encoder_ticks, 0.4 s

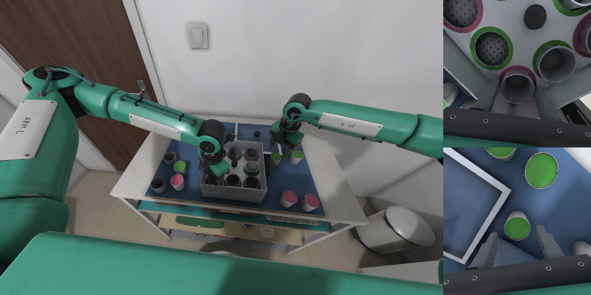R joints 91 42 -96 105 -90 85 -71, 568 -184 98, -1 0 -100, -71 -70 0, 62. L joints 100 29 -107 125 90 -75 50, 417 67 88, 0 -1 -100, -71 -71 1, 57. Torso joints 658. Base. Camera 135 8 568, 67 8 -74, 11 -99 0
3087,2528,956,3247,1022,3012,1237,62,3185,2376,829,3474,3073,1199,2619,57,658,0,0,2048

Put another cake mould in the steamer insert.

3089,2527,957,3247,1023,3014,1237,62,3250,2422,887,3478,3171,1146,2567,57,656,0,0,2048
